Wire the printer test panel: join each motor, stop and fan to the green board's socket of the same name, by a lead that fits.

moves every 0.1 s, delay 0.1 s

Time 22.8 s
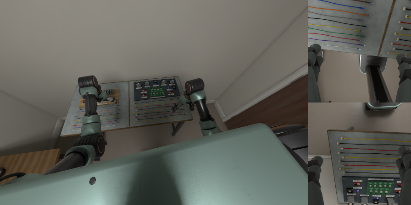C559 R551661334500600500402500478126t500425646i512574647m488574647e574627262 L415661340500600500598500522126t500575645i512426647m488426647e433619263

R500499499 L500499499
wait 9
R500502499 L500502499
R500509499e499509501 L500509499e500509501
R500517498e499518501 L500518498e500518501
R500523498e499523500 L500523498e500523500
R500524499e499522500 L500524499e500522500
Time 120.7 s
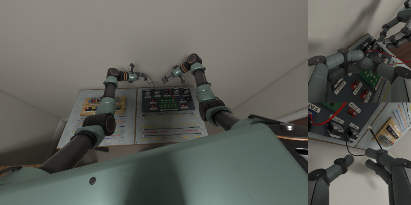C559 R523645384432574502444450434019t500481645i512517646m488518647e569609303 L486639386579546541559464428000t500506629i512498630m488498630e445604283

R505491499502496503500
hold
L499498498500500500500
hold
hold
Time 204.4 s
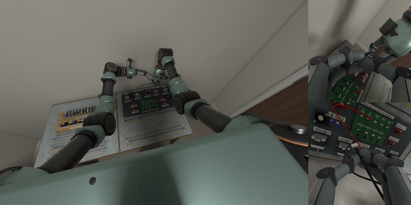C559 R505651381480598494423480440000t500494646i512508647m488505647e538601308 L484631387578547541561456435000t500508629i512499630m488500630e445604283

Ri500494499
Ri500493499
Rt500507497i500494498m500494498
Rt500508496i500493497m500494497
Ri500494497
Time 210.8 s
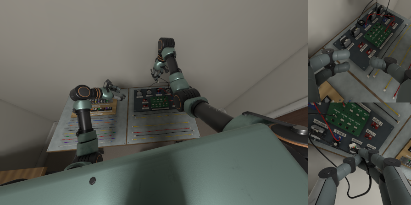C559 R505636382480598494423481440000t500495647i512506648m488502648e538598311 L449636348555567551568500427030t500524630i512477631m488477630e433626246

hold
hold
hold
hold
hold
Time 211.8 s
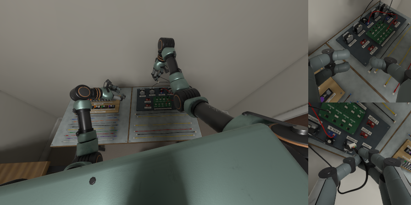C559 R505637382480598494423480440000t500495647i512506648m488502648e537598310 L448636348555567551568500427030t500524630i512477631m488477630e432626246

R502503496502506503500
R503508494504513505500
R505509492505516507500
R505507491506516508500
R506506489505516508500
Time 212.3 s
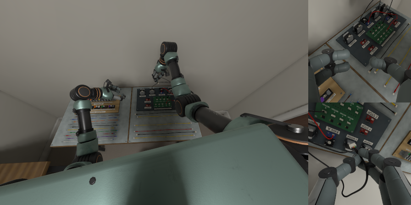C559 R506639380474597501416478451000t500495647i512506648m488502648e540605305 L448636348555567551568500427030t500524630i512477631m488477630e432626246

R505504487504516508500
R505503486504516509500
R504504485504515510500
R503514486504515511500
R501525489503515510500
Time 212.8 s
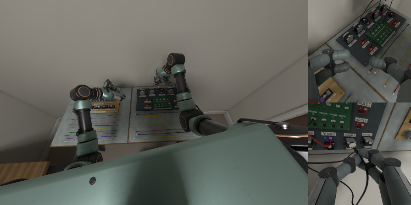C559 R508642375462591518409467473000t500495647i512506648m488502648e547617291 L448636348555567551568500427030t500524630i512477631m488477630e432626246

R500538495503512508500
R499545501503509506500
R500550502502507505500
R501549500502507504500
R503546498502507502500t500508497
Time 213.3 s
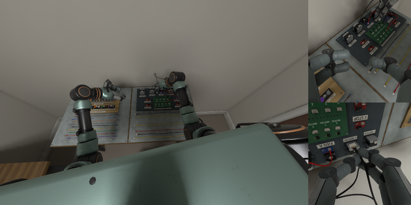C559 R507662374455584531411456490000t500495647i512506648m488502648e551624279 L448636349555567551568500427030t500524630i512477631m488477630e432626246

R503540498502506501500i500494497
R502534502501503501500t500509496i500493497m500494497
R501527506t500507497i500494498m500495498
R501515506
hold
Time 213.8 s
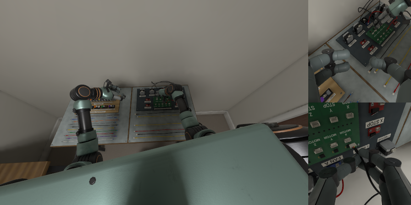C559 R508682375455582536412453496000t500495647i512506648m488502648e552625277 L448636349555567551568500427030t500524630i512477631m488477630e432626247

hold
R500498498500501500500
hold
R500499499
hold
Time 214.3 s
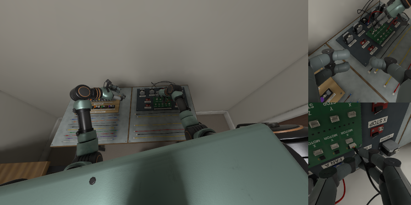C559 R508683375455582536412453497000t500495647i512506648m488502648e552625277 L448636349555567551568500427030t500524630i512477631m488477630e432626246

hold
R500499500
R499499501
hold
hold
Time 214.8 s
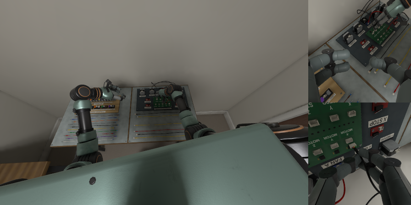C559 R508683376455582536412453497000t500495647i512506648m488502648e552625278 L448636349555567551568500427030t500524630i512477631m488477630e432626246

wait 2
R500502498501502499500
R500505497501504498500
R500506496501504499500
R501504498
R501504499
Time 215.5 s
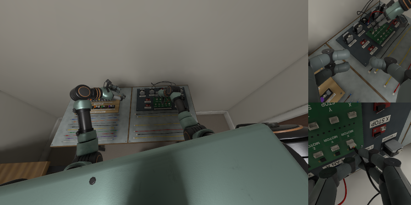C559 R508685375458582539411455500000t500495647i512506648m488502648e550625276 L448636349555567551568500427030t500524630i512477631m488477630e432626246

R501502499
R501502499
hold
hold
Ri500494497
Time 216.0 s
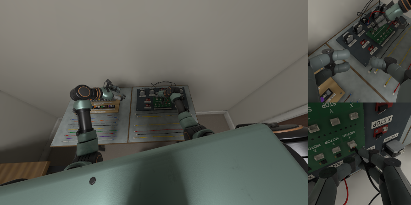C559 R508686376458582539411455500000t500495647i512506648m488502648e550625276 L448636349555567551568500427030t500524630i512477631m488477630e432626246

R501500498t500508496i500493497m500494497
R501498499t500509496m500493497
R500495499
R500495499
hold
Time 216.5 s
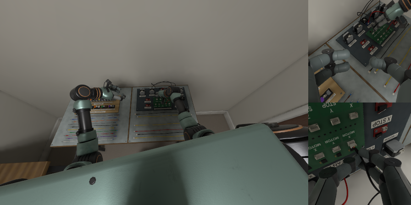C559 R508685375458582539411455500000t500495647i512506648m488502648e550625276 L448636349555567551568500427030t500524630i512477631m488477630e432626246

R501500499
R501501499
R501502499
R500503499
hold
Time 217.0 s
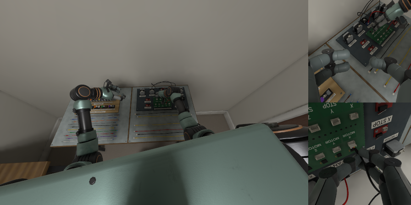C559 R508686375458582539411455500000t500495647i512506648m488502648e551625276 L448636349555567551568500427030t500524630i512477631m488477630e432626246

hold
hold
R500497499
R500495499
hold
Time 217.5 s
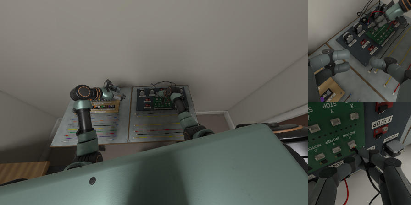C559 R508686375458582539411455500000t500495647i512506648m488502648e551625276 L448636349555567551568500427030t500524630i512477631m488477630e432626246

hold
R500500498
R500501499
R500502499
R500502499
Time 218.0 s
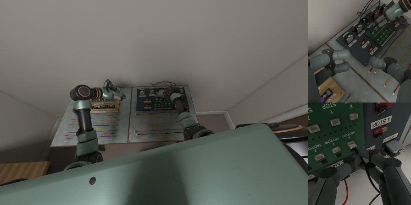C559 R508686375458582539411455500000t500495647i512506648m488502648e550625276 L448636349555567551568500427030t500524630i512477631m488477630e432626246

hold
hold
hold
R502502499t500511495i500491496m500492496
R502504499i500490496m500491496
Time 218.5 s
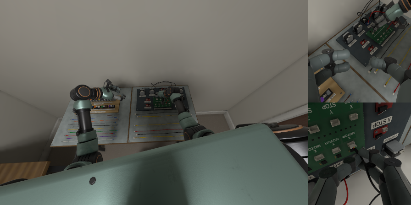C559 R508686375458582539411455500000t500495647i512506648m488502648e550625276 L448636349555567551568500427030t500524630i512477631m488477630e432626246

R503505499t500512494i500489495
R503505499t500513493m500490495
R502506498499500499500t500513493i500488495m500489495
R502507498t500514493i500487495
Rt500514493i500486494m500488494
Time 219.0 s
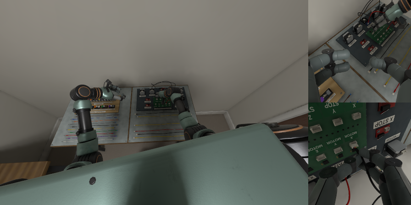C559 R509687376458582539411455500000t500497646i512507648m488502647e551625277 L448636349555567551568500427030t500524630i512477631m488477630e432626247

Rt500515492i500485494
R501506497m500487494
Rt500516491i500484493m500486493
Rt500517491i500483493
Rt500518490i500483492m500485492
Ri500482492
R501507497t500519489m500484491
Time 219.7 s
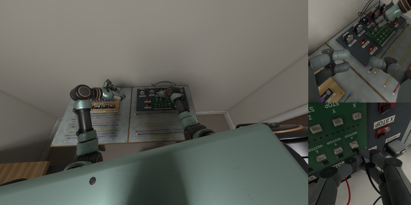C559 R509688376458582539411455500000t500498645i512507648m488501647e551625277 L448636349555567551568500427030t500524630i512477631m488477630e432626247

R501509497i500481491
R501510496t500520488i500480491m500483491
R502511496t500520488
Rt500521487i500479490m500482490
Ri500478490
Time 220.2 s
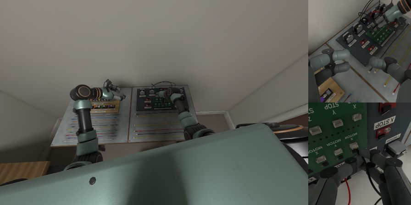C559 R509688376458582539411454500000t500499645i512508647m488501647e551625277 L448636349555567551568500427030t500524630i512477631m488477630e432626247

hold
hold
Rt500521487i500477489m500481490
hold
R502511497
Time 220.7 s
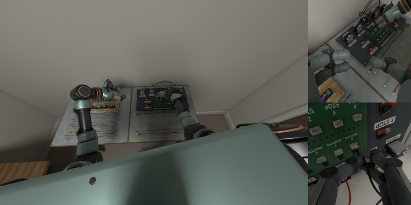C559 R509688376458582539411454500000t500500644i512508648m488501647e551625278 L448636349555567551568500427030t500524630i512477631m488477630e432626247

R503512497
hold
hold
hold
R502504497t500518489i500478490m500483491
R501499498t500515492i500481492m500486493
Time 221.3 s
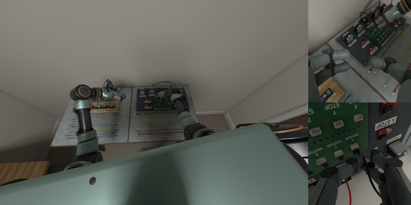C559 R509689376458582539411454500000t500501644i512508648m488500647e551625278 L448636349555567551568500427030t500524630i512477631m488477630e432626247

R500496498t500513493i500483493m500488494
R500495499t500511494i500485493m500489494
R500495499t500510495i500486494m500490495
Rt500509496i500488495m500491496
hold
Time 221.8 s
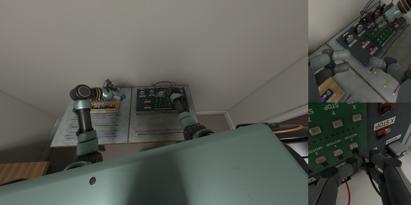C559 R508688375459583538411455501000t500500645i512507648m488501647e550625276 L448636349555567551568500427030t500524630i512477631m488477630e432626246

hold
hold
Rt500509496i500489495m500491496
R500499499
hold
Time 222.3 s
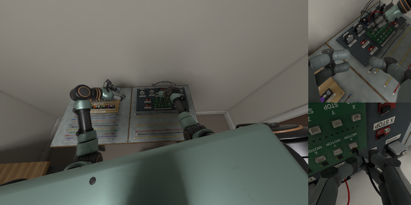C559 R508688375459583538411455500000t500499645i512506648m488501647e550625276 L448636348555567551568500427030t500524630i512477631m488477630e432626246

hold
hold
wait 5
Rt500506496i500492495m500494496
Rt500496499i500500497m500503498
Rt500486500i500508498m500513499
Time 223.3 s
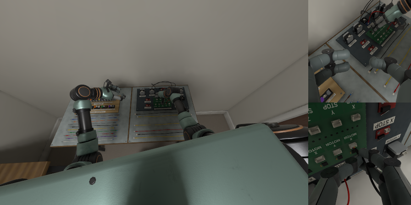C559 R508688375459583539411455500000t500499645i512506648m488502647e550625276 L448636349555567551568500427030t500524630i512477631m488477630e432626246

Rt500483501i500511499m500515500
Rt500483501i500512500
Rt500491500i500507500
Rt500497500i500502500
hold
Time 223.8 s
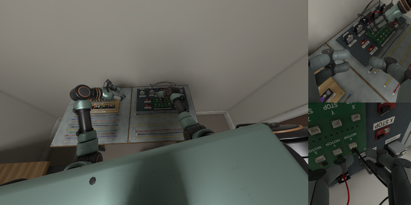C559 R508688375459583539411455500020t500480645i512518646m488517647e550625276 L448636349555567551568500427030t500524630i512477631m488477630e432626246

Rt500501500
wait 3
R500493496500498500500
R499484490500495500500t500499500i500501500m500501500
R498477486500492500500t500493500i500507500m500507500
R498475486500490500500
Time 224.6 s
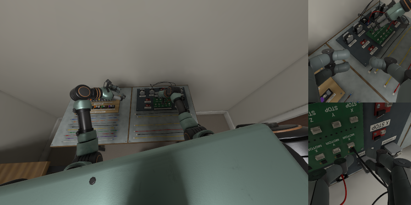C559 R508684373457583537411455496020t500481645i512518646m488517647e551626275 L448636349555567551568500427030t500524630i512477631m488477630e432626246

R498473488500489500500
R499469491500488500500
R499466492500487501500
R500465492500487501500
R502466491500491500500
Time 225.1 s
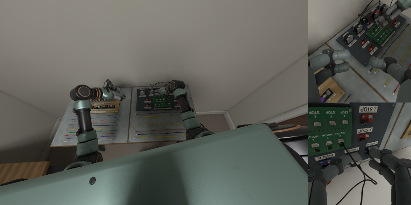C559 R507669368450582527413455478033t500474645i512524646m488524647e553626274 L448636349555567551568500427030t500524630i512477631m488477630e432626246

R505467490500496500500
R505475492500498500500
R503487496
R501496499
hold
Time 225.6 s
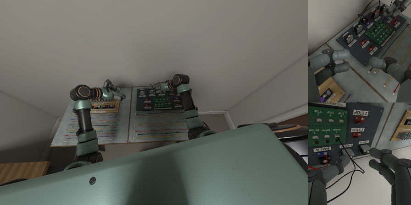C559 R508657365449582524415455472033t500474645i512524646m488524647e556626275 L448636349555567551568500427030t500524630i512477631m488477630e432626246

Rt500501500i500499500m500498500 Lt500499500i500501500
R498486503500496501500t500505500i500495500m500494500 Lt500495500i500505500m500505500
R496466510501488503500
R495455515501482503500t500505500i500495500m500495500 L499503497499500501500i500505500
R496458516501481503500t500501500i500499500m500498499 L497510496497499503500t500497500i500505500m500505500
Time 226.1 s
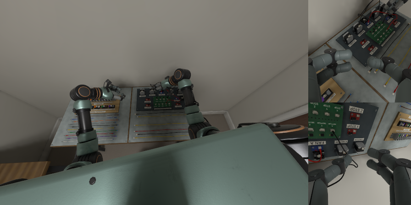C559 R507649368445581519419454463024t500478645i512520646m488519647e556624280 L448636349554567551568500427022t500520630i512481631m488481630e432626247

R496465518501480502500t500505498i500497499m500495498 L493520493494498506500i500505500m500505500
R497475519501480501500t500501500i500501500m500499500 L489530489492497508500t500497500m500505500
R497482519501481501500t500503499i500498499m500497499 L486537483489496510500t500497500m500503500
R497486519501482501500t500505499i500496499m500496499 L485541479487496512500t500499499
R496488517501482502500t500507497i500494498m500494498 L484540477487496513500t500494496i500506497m500505497
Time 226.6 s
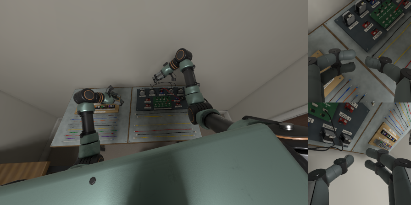C559 R505635377439579499439452437018t500482645i512518646m488516646e555612300 L443651343543580543571499430013t500516630i512486631m488486630e434627244

R496489515501483502500t500506498 L484540474486497513500t500498498i500502499m500502499
R496489511501484503500t500496502i500501502m500504502 L483538472486497514500t500495497i500505498m500505498
R496487509502484503500i500503502m500506502 L483535470486497514500t500501502i500497502m500498502
R496485506502484504500 L483533468485497513500
R496484504501484505500t500498501 L484530468485498513500
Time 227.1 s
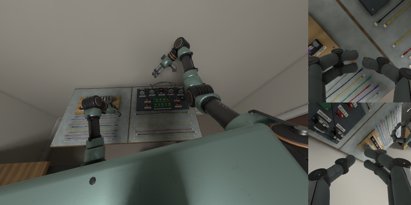C559 R503629384438576482463451421016t500483645i512516646m488516646e552597314 L434671329520595523575500434006t500513628i512489630m488489629e439628239

R496482501501484506500m500501500 L484527466485498513500
R496480499501484506500 L485524465486498513500
R497484497501489505500 L489517473489499510500
L495508487
hold
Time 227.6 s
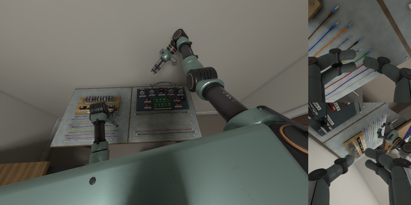C559 R501621384437571467488450414018t500482646i512517647m488517647e549580324 L426684313500600500577500436010t500514629i512487631m488487631e443629235

R500499498500500500500
hold
hold
hold
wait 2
R501498496 L499499499
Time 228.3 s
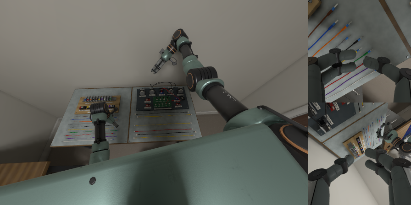C559 R501621384437570467488450414018t500482646i512517647m488517647e549580324 L426684313500600500577500436010t500514629i512487631m488487631e444629235

R501498495
hold
hold
hold
hold
B498499495
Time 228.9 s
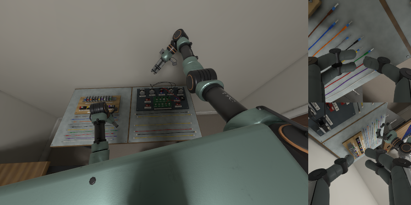C559 R501621383437570467488450414018t500482646i512517647m488517647e549581323 L426684313500600500577500436010t500514629i512487631m488487631e443629235

B495497485
L501499499 B491496473
B486494461
B482492450
B479490441
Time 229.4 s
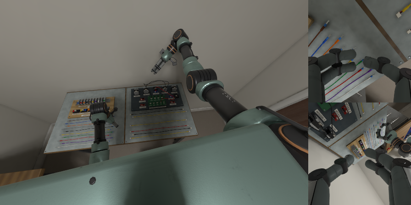C559 R502621383437571467488450414018t500482646i512517647m488517647e547582324 L426684313500600500577500436010t500514629i512487631m488487631e443629234

B477489434
B474489428
B472489423
B471488418
B471488419
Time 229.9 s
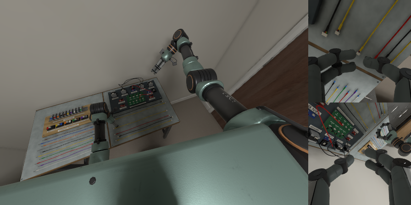C559 R501621383437570467488450414018t500482646i512517647m488517647e545581325 L426684313500600500577500436010t500514629i512487631m488487631e442629234

B470488416
B471488420
B474489425
B476489430
B478490436
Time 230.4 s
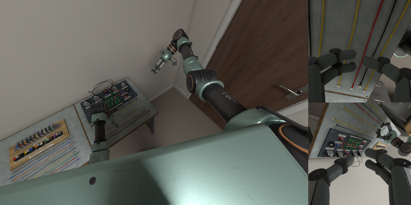C559 R501621383437570467488450414018t500482646i512517647m488517647e545581326 L425684313500600500577500436010t500514629i512487631m488487631e441629235

B481492447
B484493456
B489495468
B493496478
B497499490
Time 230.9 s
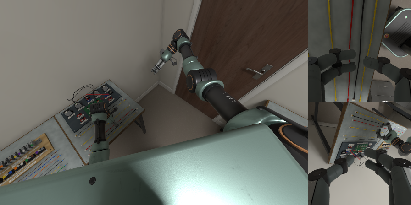C559 R501621384437570467488450414018t500482646i512517647m488517647e547581325 L425684314500600500577500436010t500514629i512487631m488487631e442629236

hold
hold
hold
hold
hold
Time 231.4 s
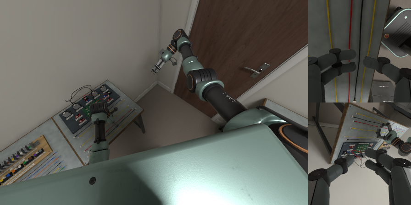C559 R501621383437571467488450414018t500482646i512517647m488517647e550581323 L426684313500600500577500436010t500514629i512487631m488487631e444629235

hold
hold
hold
L502509504500499500500
L505519508500498500500
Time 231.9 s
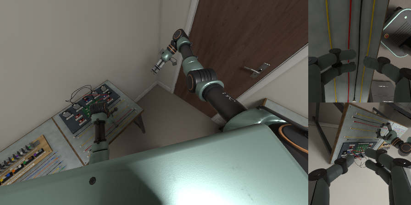C559 R501621383437570467488450414018t500482646i512517647m488517647e549581323 L426684314500600500577500437010t500514629i512487631m488487631e443629236

L508524509500497500500
L508523509
L507521507501498500500
L505519505
L503517501
